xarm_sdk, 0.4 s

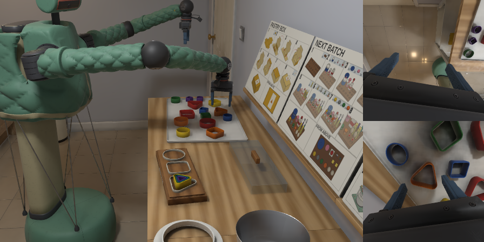R 882 126 66, 0 -1 -100, -100 9 0, 81. L 630 610 313, 0 0 -100, 0 -100 0, 110. Base. Camera 931 -1703 704, -13 92 -38, 99 14 0
right.set_servo_cartesian([882.5, 126.4, 66.4, 179.8, -0.6, -95.2])
right.set_gripper_position(628)
left.set_servo_cartesian([630.4, 610.2, 313.5, 180.0, 0.1, 0.1])
left.set_gripper_position(850)
base.move(0.0, 0.0, 0.0)

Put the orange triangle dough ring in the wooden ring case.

right.set_servo_cartesian([884.2, 129.1, 52.6, 180.2, -0.3, -95.2])
left.set_servo_cartesian([630.2, 608.1, 314.7, 180.0, 0.1, 0.1])
base.move(0.1, 0.1, 0.0)
